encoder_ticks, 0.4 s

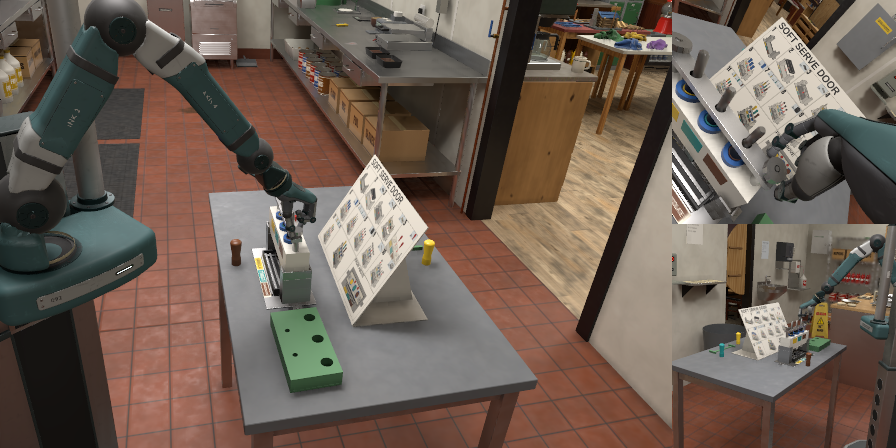R joints -68 25 118 -1 0, 241 501 1054, 0 0 -100, 37 93 0, 10, tips -1 28 125, 32 61 125, 6 44 70. Torso joints 748. Base. Camera 1001 -363 1714, -53 70 -49, 77 63 7
1269,2332,3396,2041,2047,10,-1,28,125,32,61,125,6,44,70,748,0,0,2048

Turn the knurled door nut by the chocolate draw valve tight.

1269,2332,3396,2041,2047,0,10,38,123,25,49,122,6,44,69,748,0,0,2048
